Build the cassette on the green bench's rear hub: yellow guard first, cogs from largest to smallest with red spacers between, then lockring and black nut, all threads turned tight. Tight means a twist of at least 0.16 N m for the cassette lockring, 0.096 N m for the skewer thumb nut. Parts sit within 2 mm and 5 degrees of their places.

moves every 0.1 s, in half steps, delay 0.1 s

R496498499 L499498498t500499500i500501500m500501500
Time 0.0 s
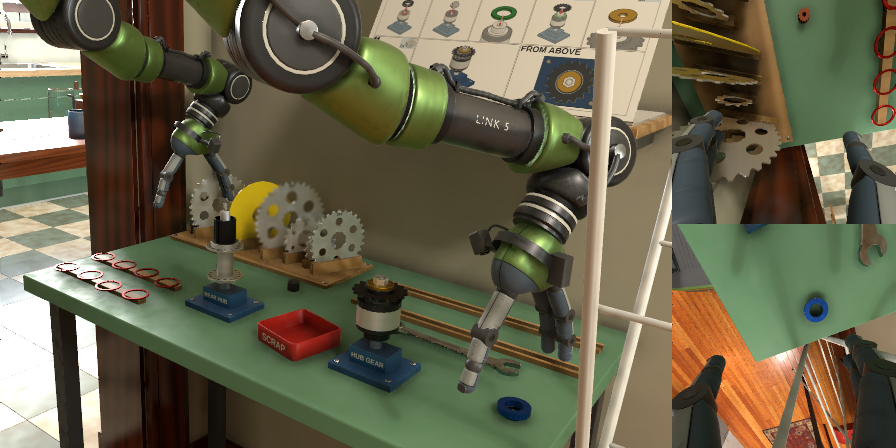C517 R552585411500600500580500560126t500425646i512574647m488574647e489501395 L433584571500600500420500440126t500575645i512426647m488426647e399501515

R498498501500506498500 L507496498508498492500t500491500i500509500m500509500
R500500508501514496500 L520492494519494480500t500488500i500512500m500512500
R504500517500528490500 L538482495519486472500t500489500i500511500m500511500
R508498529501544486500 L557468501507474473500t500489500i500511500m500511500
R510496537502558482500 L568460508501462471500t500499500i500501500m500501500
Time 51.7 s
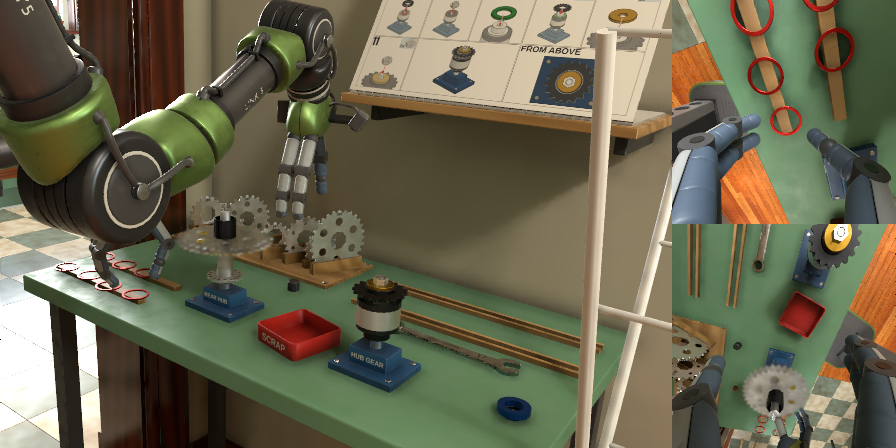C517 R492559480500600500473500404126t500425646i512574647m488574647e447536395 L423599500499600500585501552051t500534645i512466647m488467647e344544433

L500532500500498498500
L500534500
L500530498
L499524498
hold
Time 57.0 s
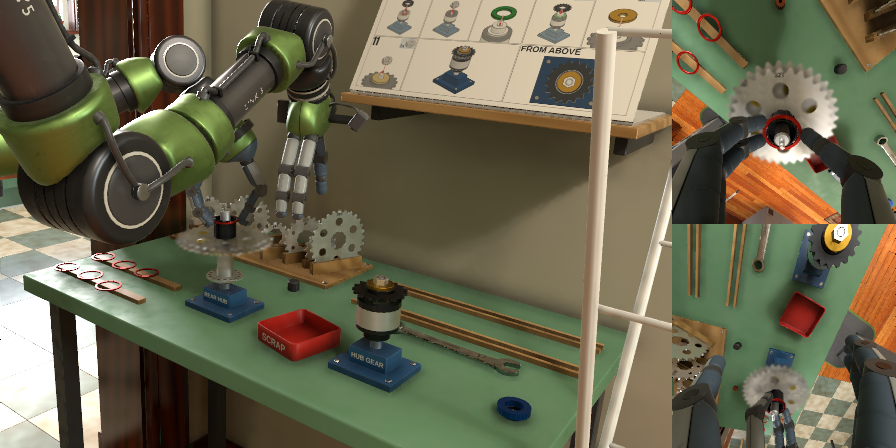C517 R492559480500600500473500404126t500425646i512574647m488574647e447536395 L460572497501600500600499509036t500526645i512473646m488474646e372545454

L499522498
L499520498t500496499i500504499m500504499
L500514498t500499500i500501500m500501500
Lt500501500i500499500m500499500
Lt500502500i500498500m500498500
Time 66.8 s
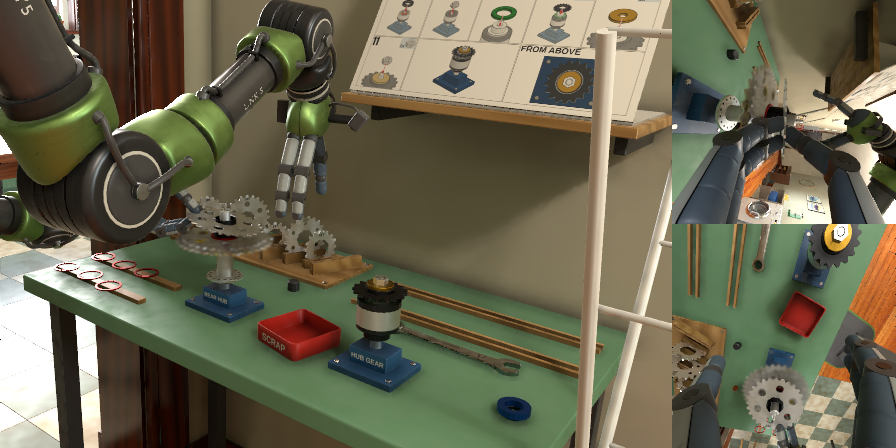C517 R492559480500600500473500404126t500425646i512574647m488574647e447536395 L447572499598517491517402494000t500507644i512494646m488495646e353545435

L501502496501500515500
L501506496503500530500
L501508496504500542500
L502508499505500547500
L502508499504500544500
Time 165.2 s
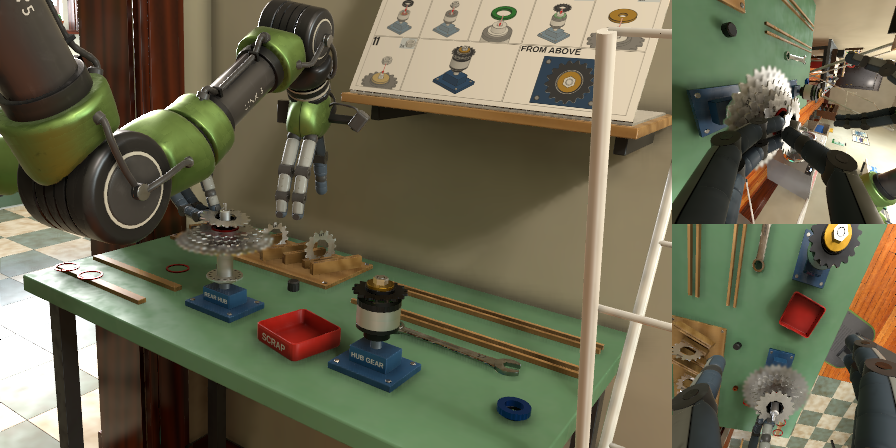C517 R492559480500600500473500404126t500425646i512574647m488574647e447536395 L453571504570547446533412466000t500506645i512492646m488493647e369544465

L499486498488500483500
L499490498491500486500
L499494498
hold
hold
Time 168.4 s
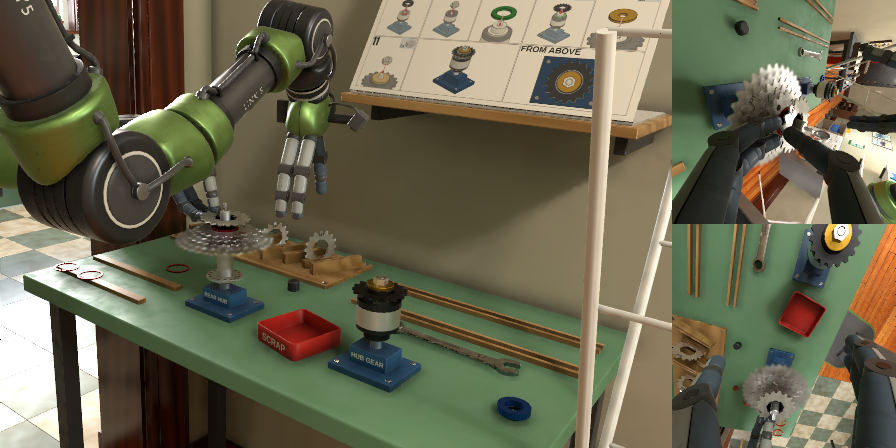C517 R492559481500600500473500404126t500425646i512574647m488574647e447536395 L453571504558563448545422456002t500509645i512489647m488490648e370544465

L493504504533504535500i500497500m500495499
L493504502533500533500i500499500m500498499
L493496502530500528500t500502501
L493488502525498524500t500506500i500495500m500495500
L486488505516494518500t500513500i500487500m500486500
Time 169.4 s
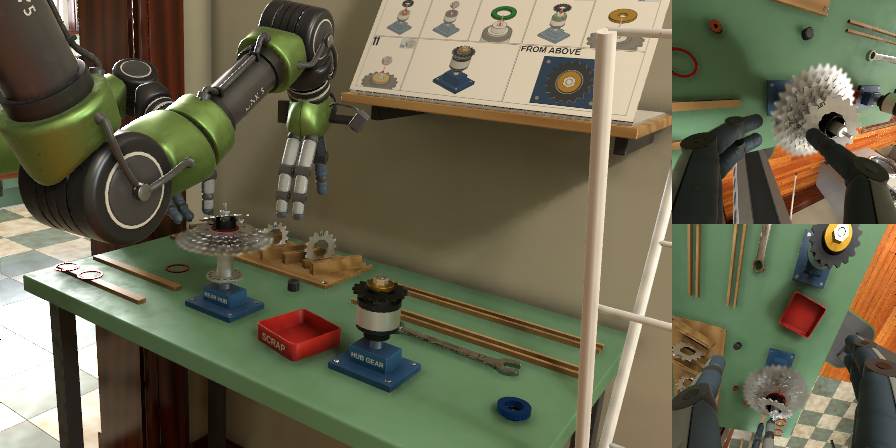C517 R492559481500600500473500404126t500425646i512574647m488574647e447536395 L444574509529593476575462445048t500533646i512468646m488468646e368545460

L393544528505436524500
L392544530505436524500
L392544532503436523500
L392544532503436523500
L390546531503434523500
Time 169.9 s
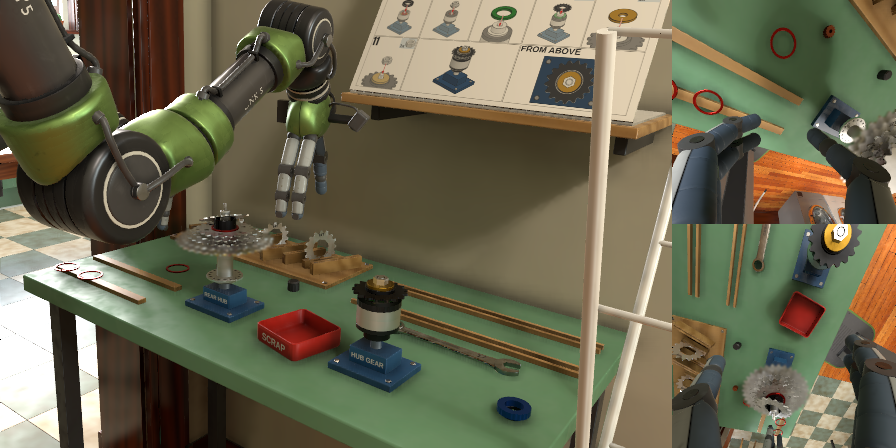C517 R492559480500600500473500404126t500425646i512574647m488574647e447536395 L423583515522597489595476481050t500534646i512467646m488467646e359546445

L389546533503434523500
L391544534503438523500
L396542533503442521500
L409538528502450519500
L425532521503458515500
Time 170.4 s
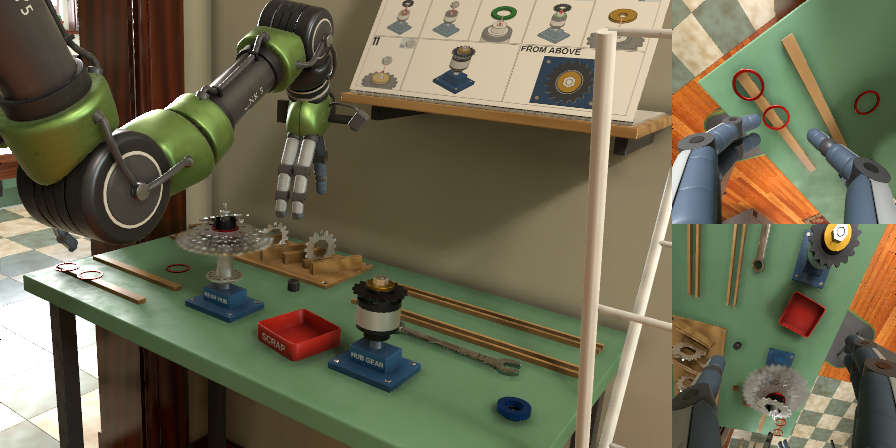C517 R492559480500600500473500404126t500425646i512574647m488574647e447536395 L397594523508600498594493532050t500534646i512467646m488467646e357545434

L447522514504470511500
L465514508502480509500
L480506506
hold
L496500499
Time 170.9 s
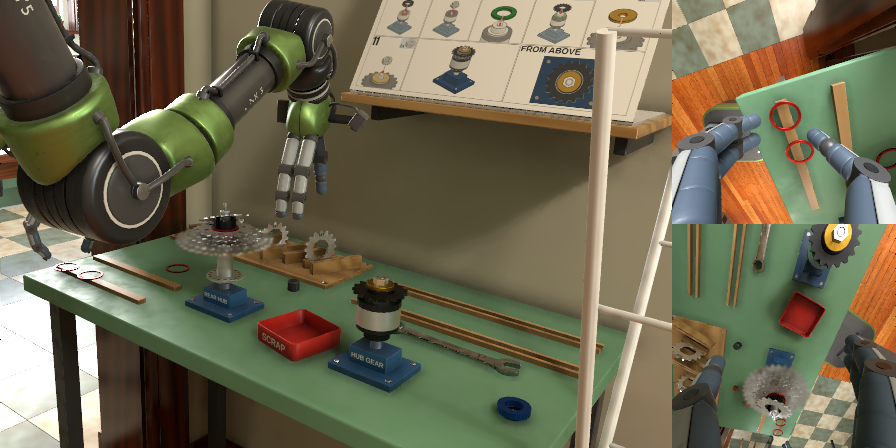C517 R492559480500600500473500404126t500425646i512574647m488574647e447536395 L385599526500600499585500552050t500534646i512467646m488467646e357545432

hold
hold
L510492494502504500500t500509500i500492500m500491500
L526482488502508499500t500510500i500490500m500490500
L548466479502516499500
L571450470502524499500
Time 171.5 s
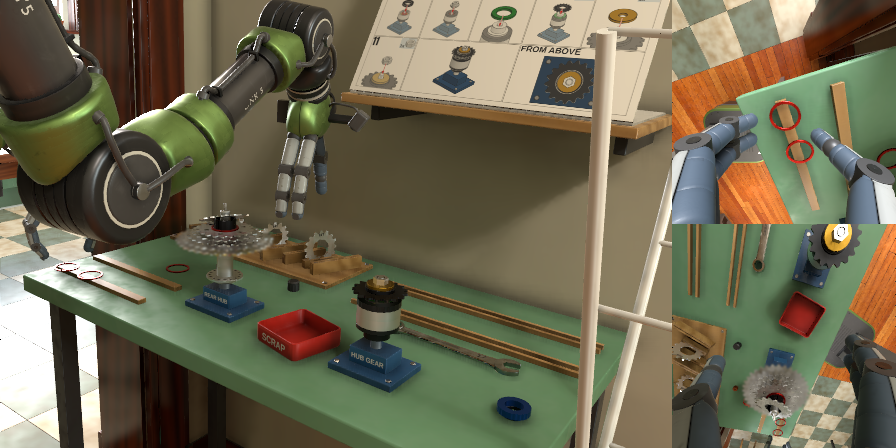C517 R492559481500600500473500404126t500425646i512574647m488574647e447536395 L386598526500600500586500551062t500540646i512461647m488461646e357545432

L587438461504532499500
L599430456505534497500
L604426453505536495500
L606426453505536495500
L606426453505536495500
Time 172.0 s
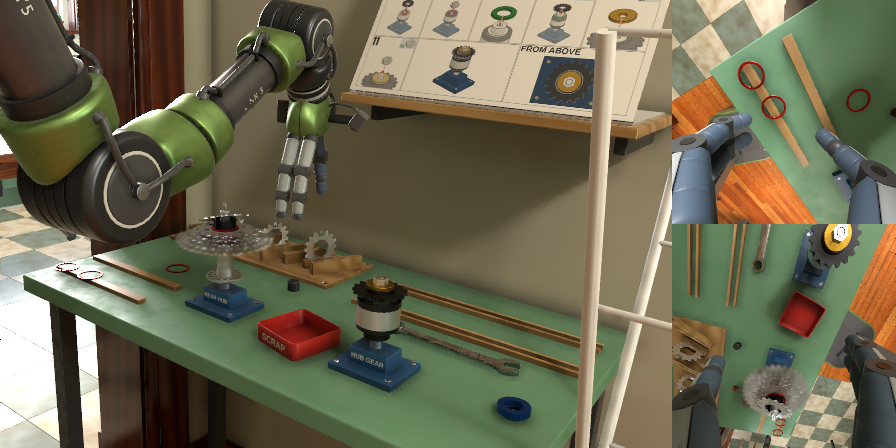C517 R492559480500600500473500404126t500425646i512574647m488574647e447536395 L405585519501600503595498531070t500544646i512457646m488458646e354545433

L606426453505534495500
L605426455506532493500
L605426455504532493500
L608428454503530495500
L610432454503530495500
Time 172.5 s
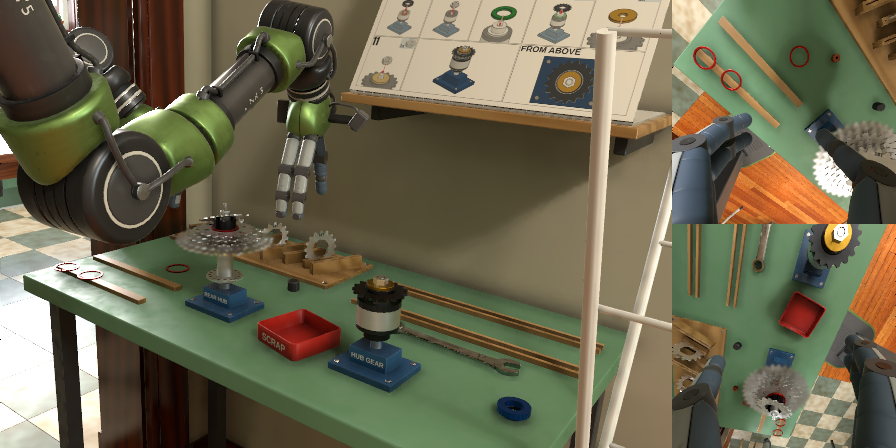C517 R492559480500600500473500404126t500425646i512574647m488574647e447536395 L428570509505600507600494506070t500544646i512457646m488457646e356546443

L610446452498528500500
L608464454495526503500
L596488459492520508500
L580506466489516512500
L555514476491512512500
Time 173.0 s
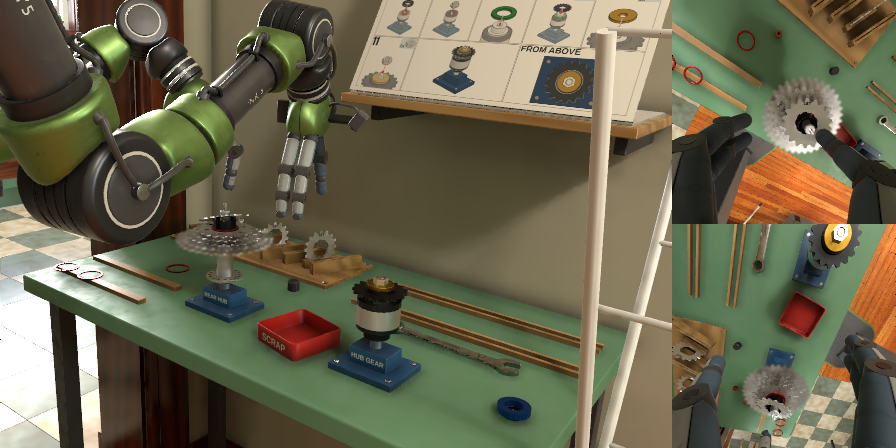C517 R492559480500600500473500404126t500425646i512574647m488574647e447536395 L452560500506600505599495486070t500544646i512457646m488457646e370545455

L535512484494508509500
L517506490
hold
hold
hold
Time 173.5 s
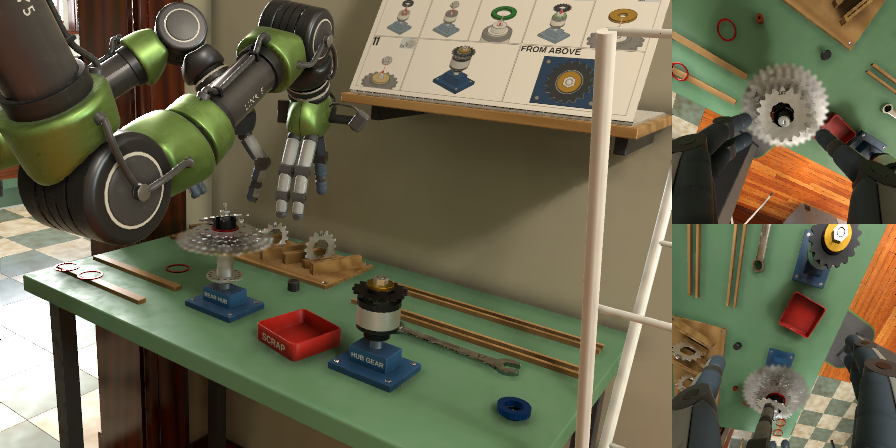C517 R492559480500600500473500404126t500425646i512574647m488574647e447536395 L460562497499600500598501480070t500544646i512457646m488457646e377544458

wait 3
L498500500
hold
L498500500
hold
hold
L495500503498492500500t500501500i500499500m500499500
L492504506498486500500
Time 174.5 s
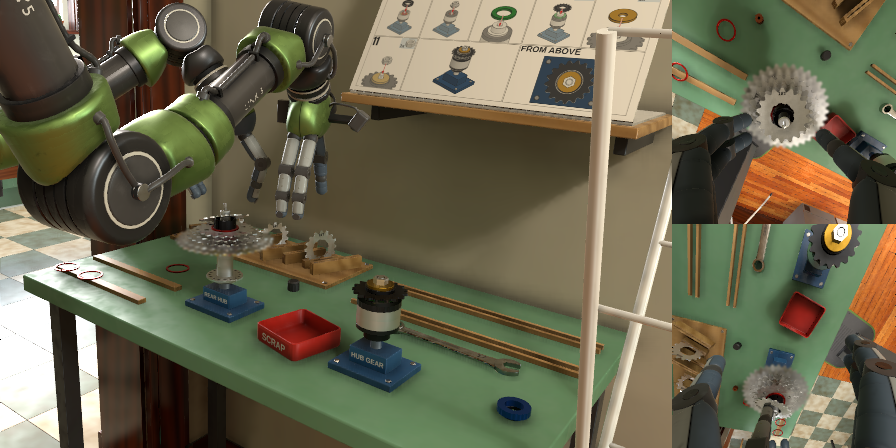C517 R492559480500600500473500404126t500425646i512574647m488574647e447536395 L460562497500600500598500481070t500544646i512457646m488457646e377544458

L492514506500486500500
L495526503
L498528500500496500500
L499524498
L499520498
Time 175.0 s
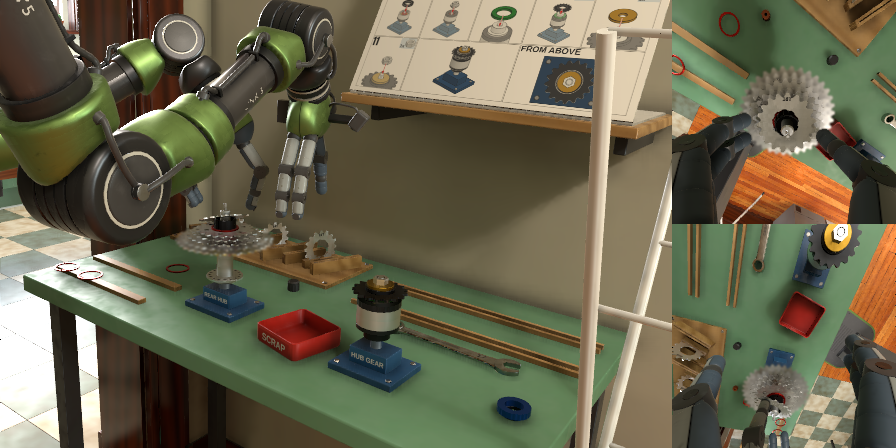C517 R492559480500600500473500404126t500425646i512574647m488574647e447536395 L459566498500600499599500488071t500545646i512457646m488457646e375544457

L499516498
hold
hold
hold
Lt500496500i500504500m500505500
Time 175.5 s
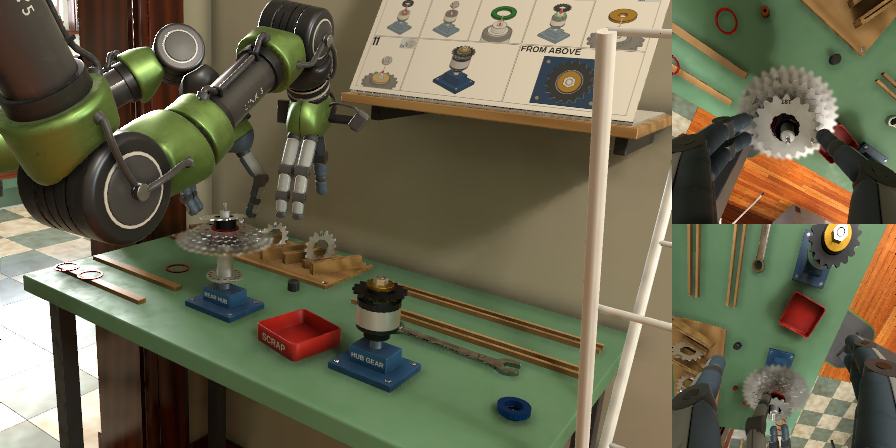C517 R492559480500600500473500404126t500425646i512574647m488574647e447536395 L459569498500600499599500488071t500545645i512457646m488457646e374545457

Lt500495500i500505500
Lt500495500i500505500m500505500
Lt500502500i500505500m500505500
Lt500503500i500505500m500505500
Li500505500m500505500
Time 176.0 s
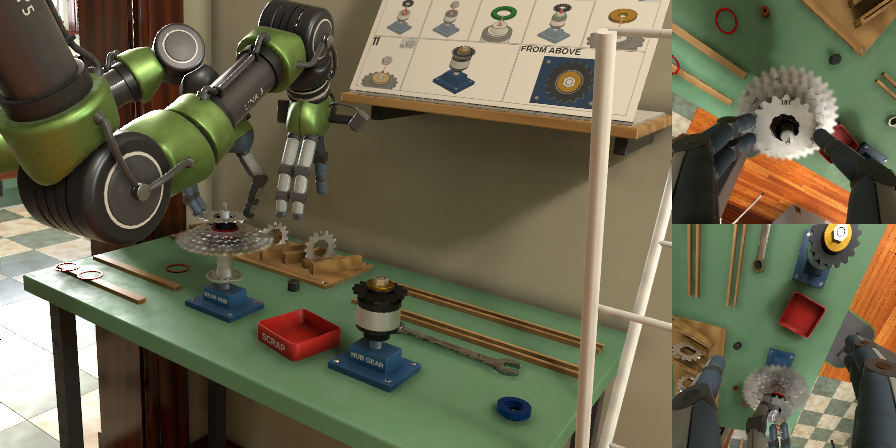C517 R492559480500600500473500404126t500425646i512574647m488574647e447536395 L459569498500600499599500488062t500542646i512462646m488463646e374545457

Li500505500m500505500
Li500505500m500505500
Li500505500m500505500
Li500505500m500505500
Li500505500m500505500
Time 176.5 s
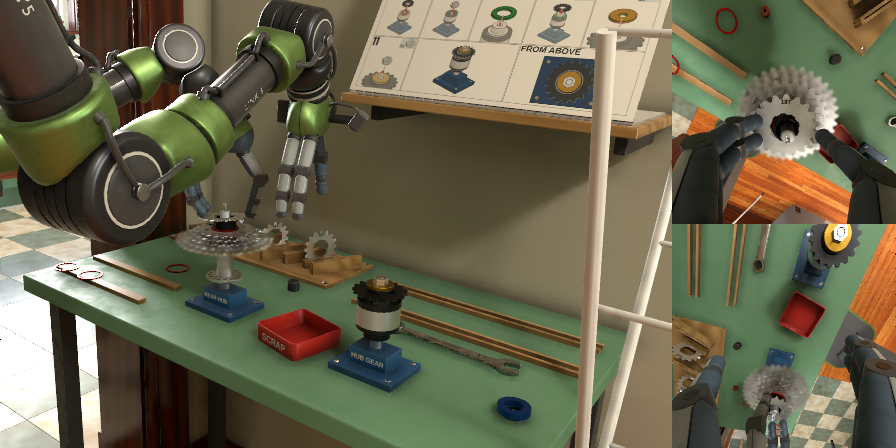C517 R492559480500600500473500404126t500425646i512574647m488574647e447536395 L459569498500600499599500488057t500544645i512469647m488470646e374545457

Li500505500m500504500
Li500505500m500504500
Li500505500m500504500
Li500505500m500504500
Li500505500m500504500
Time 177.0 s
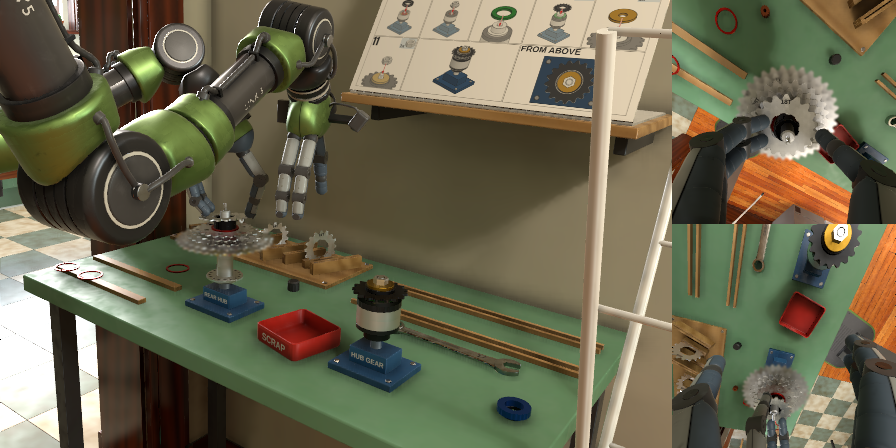C517 R492559480500600500473500404126t500425646i512574647m488574647e447536395 L459569498500600499599500488050t500544645i512477646m488476646e374545457

Li500505500m500504500
Li500505500m500504500
Li500505500m500504500
Li500505500m500504500
Li500505500m500504500
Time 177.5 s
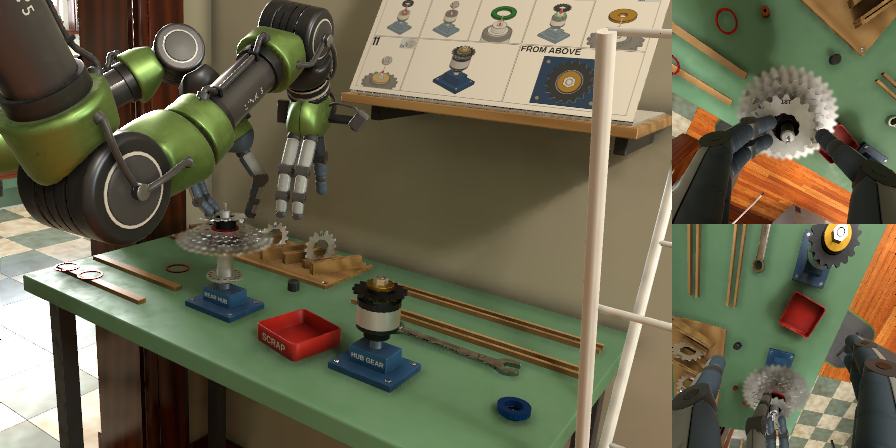C517 R492559480500600500473500404126t500425646i512574647m488574647e447536395 L459569498500600499599500488044t500544645i512484647m488482646e374545457

Li500505500m500504500
Li500505500m500504500
Li500505500m500504500
Li500505500m500504500
Li500505500m500504500
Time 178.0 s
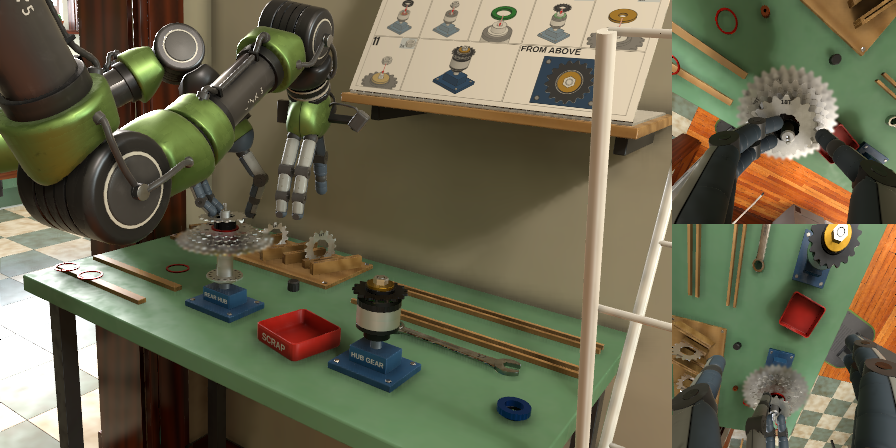C517 R492559480500600500473500404126t500425646i512574647m488574647e447536395 L459569498500600499599500488038t500544646i512491647m488487646e374545457

Li500504500m500504500
Li500503500m500504500
Lm500504500
Lt500498500i500501499m500501500
Lt500494499i500504498m500503498
Lt500493499i500504498
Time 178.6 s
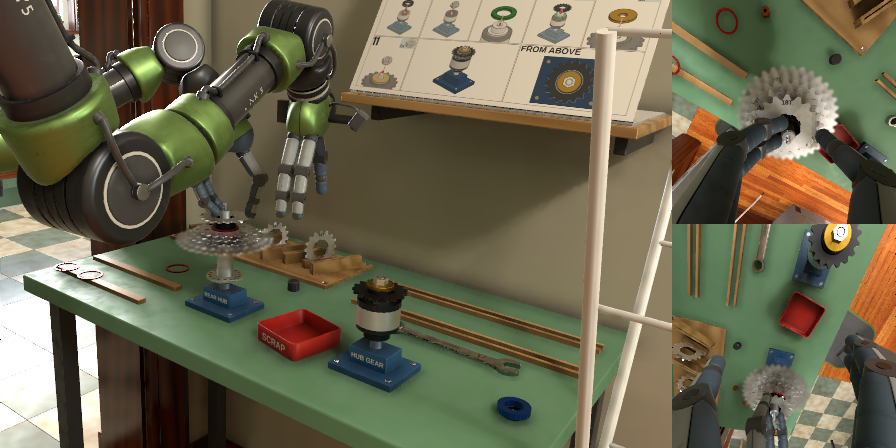C517 R492559480500600500473500404126t500425646i512574647m488574647e447536395 L459569498500600499599500488033t500543646i512496647m488492646e374545457

Lt500494500i500504499m500503499
hold
Lt500499500m500503500
L500500498500490500500t500499500i500502501
L501500496500482500500m500503500
